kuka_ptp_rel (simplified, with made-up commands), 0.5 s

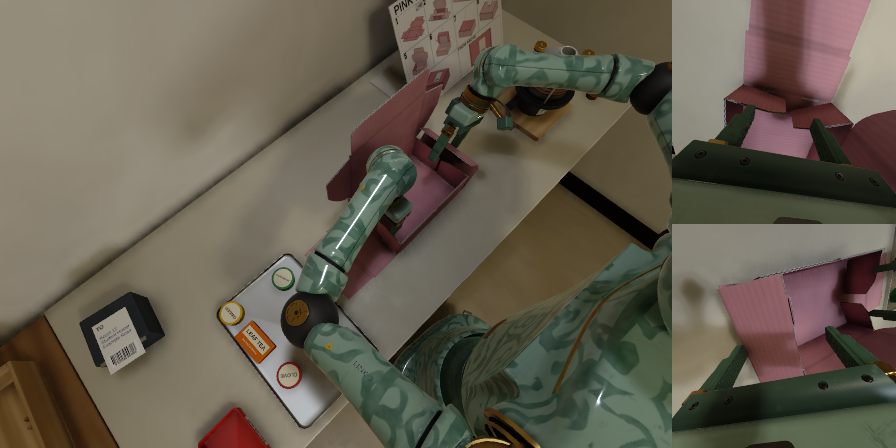R joints 88 52 -84 92 130 -87 55, 524 -216 110, -5 44 -90, -9 89 44, 110. L joints 81 14 -77 90 112 -121 29, 491 21 86, 1 -1 -100, 100 9 1, 77. Torso joints 264. Base. Camera 287 287 827, 32 -22 -92, -62 -79 -3

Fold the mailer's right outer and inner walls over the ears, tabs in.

R: PTP_REL {A1 -8.48, A2 2.28, A3 3.93, A4 -9.97, A5 7.05, A6 1.46, A7 -17.02}
L: PTP_REL {A1 -0.04, A2 0.06, A3 0.02, A4 0.05, A5 -0.03, A6 0.03, A7 -0.03}
L: GRIP(78.6)
